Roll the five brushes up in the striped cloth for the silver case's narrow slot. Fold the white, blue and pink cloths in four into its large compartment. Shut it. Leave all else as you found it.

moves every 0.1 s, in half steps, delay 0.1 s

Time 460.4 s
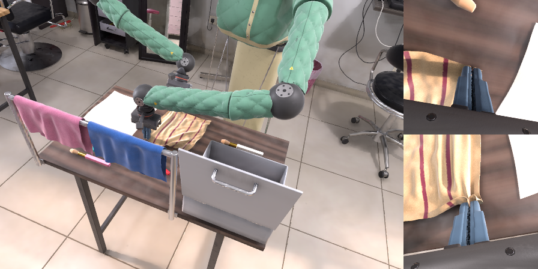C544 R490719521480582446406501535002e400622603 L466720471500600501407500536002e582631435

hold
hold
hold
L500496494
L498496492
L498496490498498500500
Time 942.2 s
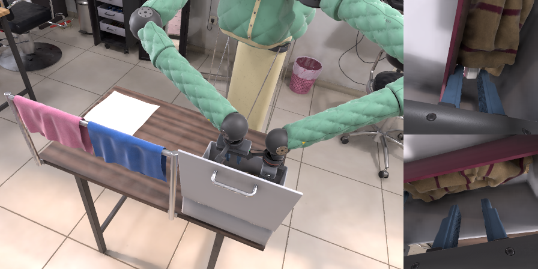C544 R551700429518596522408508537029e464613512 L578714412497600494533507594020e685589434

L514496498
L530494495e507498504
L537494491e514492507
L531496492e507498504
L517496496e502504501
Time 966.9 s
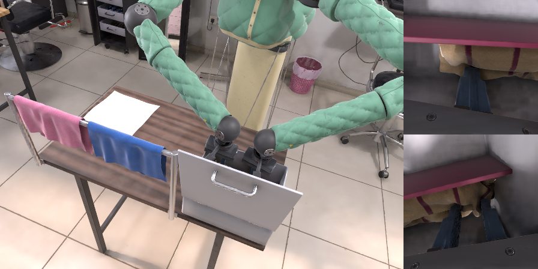C544 R537714435496599514406492534025e459611514 L572716424501599514414494551000e676592430

R499498504500500500497
hold
R500498502500500500497
R500496502
R500496502500500500497
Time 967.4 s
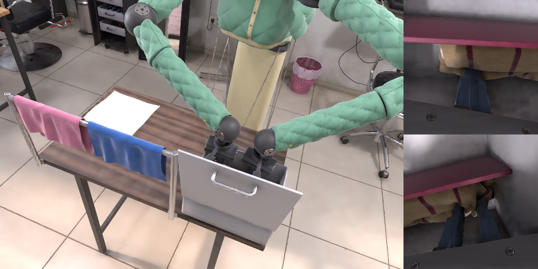C544 R537715435496599515406492534019e459611514 L572716424501599513414494551000e676592430

hold
R499498502498500500497
hold
R499496504500500500497
hold
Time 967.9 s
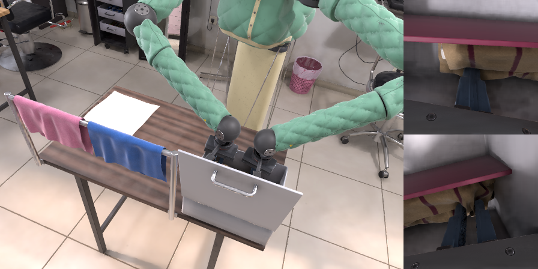C544 R537715435496599514406492534011e459611514 L572716424501599514414494550000e676592430

R500496502500500500497
R500498502
R499498502500500500497
hold
hold
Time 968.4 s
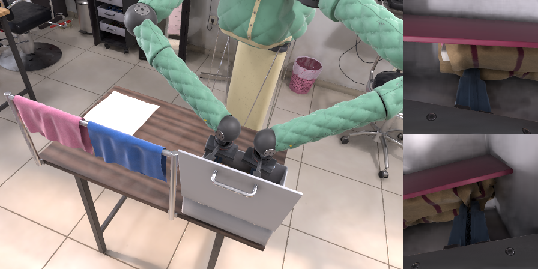C544 R537714435496599514406492534003e459611514 L572716424501599514414494551000e676592430

hold
hold
R500498502500500500507
hold
hold
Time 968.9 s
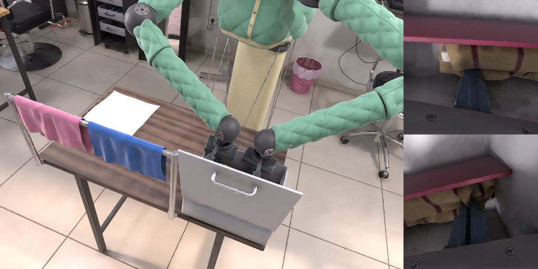C544 R537715435497599514406492534003e459611514 L572716424501599514414494551000e676592430

R499496504
hold
hold
hold
hold
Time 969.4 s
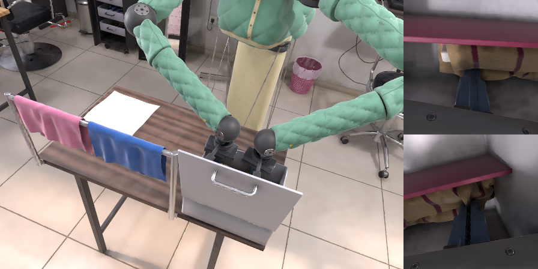C544 R537714436497599514406492534003e459611514 L572716424501599514414494551000e676592430

L501500504
hold
hold
hold
hold
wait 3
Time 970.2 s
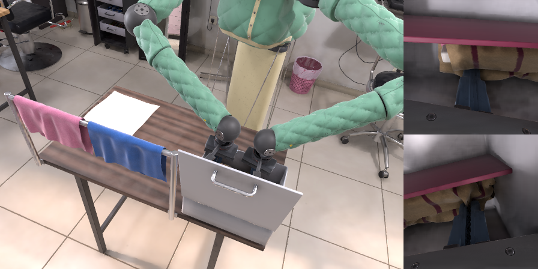C544 R537714436497599514406492534003e459611514 L572716424501599514414494551000e676592430

hold
hold
hold
hold
hold
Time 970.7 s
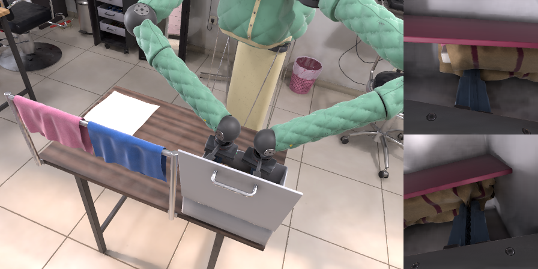C544 R537714436497599514406492534003e459611514 L572716424501599514414494551000e676592430

hold
hold
hold
hold
hold
hold
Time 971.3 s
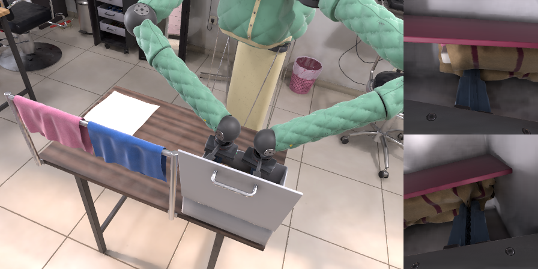C544 R537714436497599514406492534003e459611514 L572716424501599514414494551000e676592430

hold
hold
hold
hold
hold
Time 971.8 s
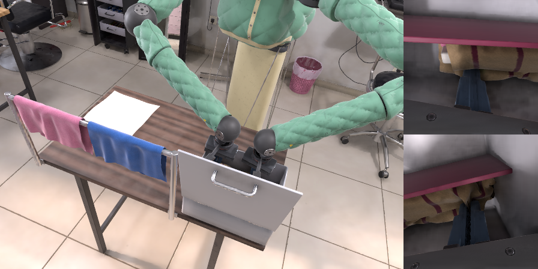C544 R537714436497599514406492534003e459611514 L572716424501599514414494551000e676592430

hold
hold
hold
hold
hold
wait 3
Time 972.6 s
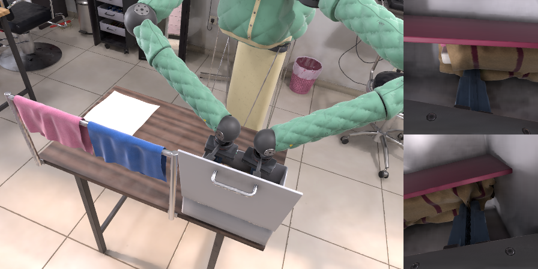C544 R537714436497599514406492534003e459611514 L572716424501599514414494551000e676592430

hold
hold
hold
hold
hold
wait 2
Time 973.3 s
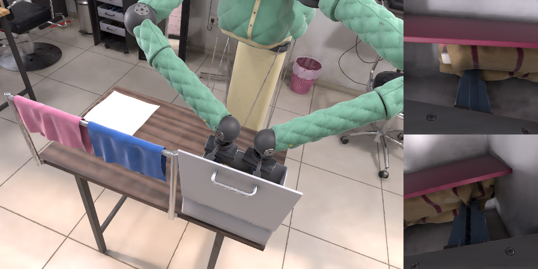C544 R537714436497599514406492534003e459611514 L572716424501599514414494551000e676592430

hold
hold
hold
hold
hold
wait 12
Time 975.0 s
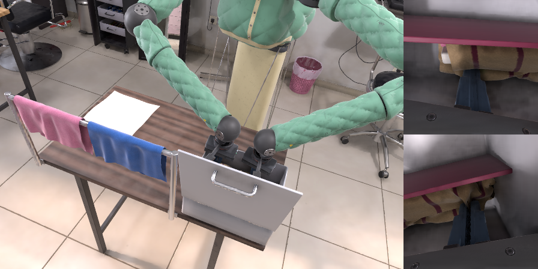C544 R537714436497599514406492534003e459611514 L572716424501599514414494551000e676592430

hold
R501490504509502496500
R501482504518502491500
R503480503522500490500
R503482503518500491500
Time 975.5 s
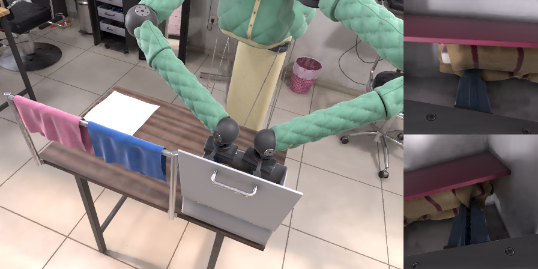C544 R537713436500598521406492534003e460613514 L572716424501599514414494551000e676592430

R503486503511500493500
R501492504
hold
hold
hold
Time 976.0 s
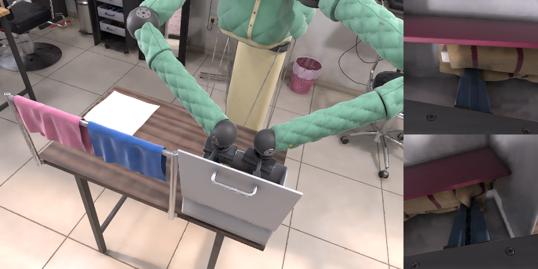C544 R538711436504596529406494534003e461614514 L572716424501599514414494551000e676592430

hold
hold
hold
hold
hold
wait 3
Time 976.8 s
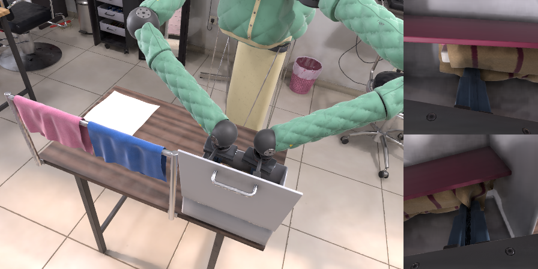C544 R538711436504596529406494534003e461614514 L572716424501599514414494551000e676592430

hold
hold
hold
hold
hold
hold
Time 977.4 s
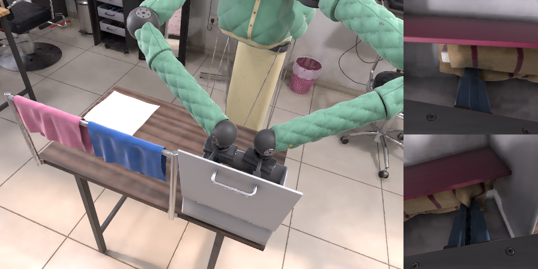C544 R538711436504596529406494534003e461614514 L572716424501599514414494551000e676592430

hold
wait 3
R500490500
R500484500500500498500
R502478500499502496500e507496494
R502476500499502494500
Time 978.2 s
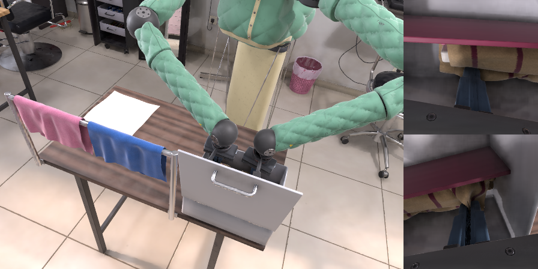C544 R538710436505596529406494534003e461614514 L572716424501599514414494551000e676592430

R504474499497502495500
R504476501497502495500
R504478501
R505484503499500496500
R505490503
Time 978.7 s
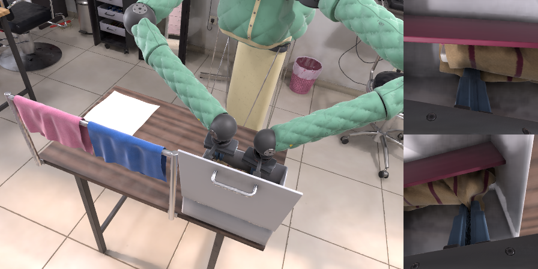C544 R539704435509596527406499535003e458611514 L572716424501599514414494551000e677592430

hold
hold
hold
hold
hold
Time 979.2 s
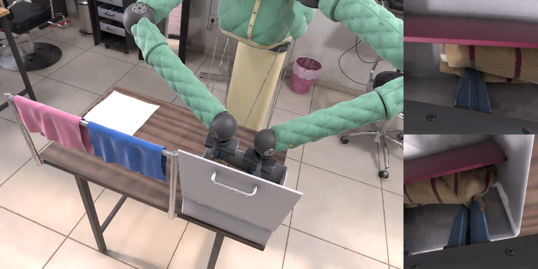C544 R540703435510596527406500535003e458611515 L572716424501599514414494551000e677592430

hold
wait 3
R498502507502500500500
R494508510
R491512513502500500500
R491514515504500499500
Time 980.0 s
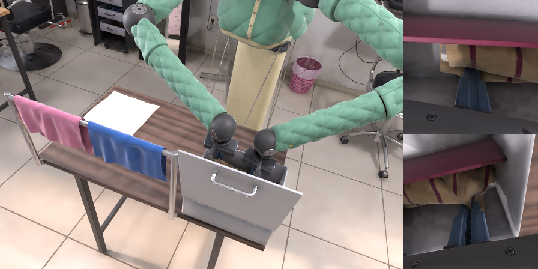C544 R539705436511595528406500535003e458612515 L572716424501599514414494551000e677592430

R493512512
R494508510502502500500
R496502507
hold
hold
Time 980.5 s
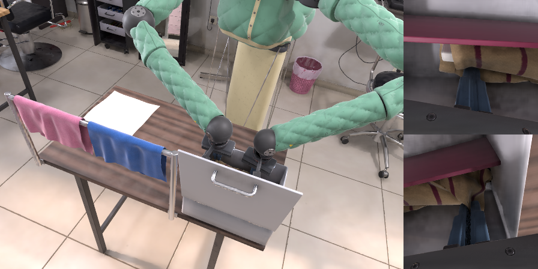C544 R538708438512595530407500536003e457615516 L572716424501599514414494551000e677592430

hold
hold
hold
hold
hold
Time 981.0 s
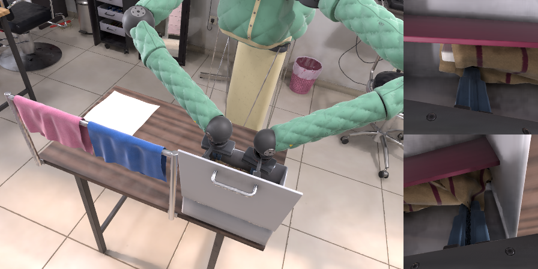C544 R538708438512595530407500536003e457615516 L572716424501599514414494551000e677592430

hold
hold
hold
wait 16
R499508504497498505500
R501518506492498508500
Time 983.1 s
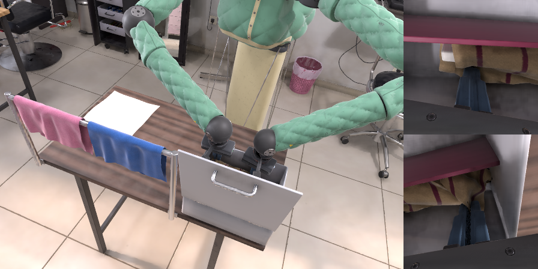C544 R538708438512595530407500536003e457615516 L572716424501599514414494551000e677592430

R501520506488498511500e516498490
R499520504487498514500
R499516504486498512500
R501510504490498509500
R499504502
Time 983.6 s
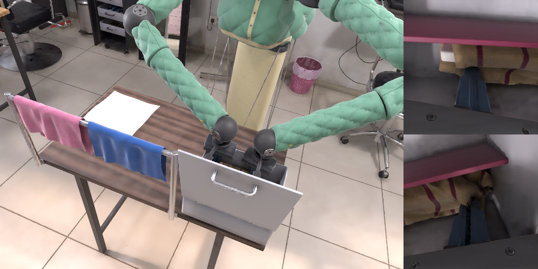C544 R538714439501598520406494534003e458613515 L572716424501599514414494551000e676592430

R501500504499500502500
hold
hold
hold
hold
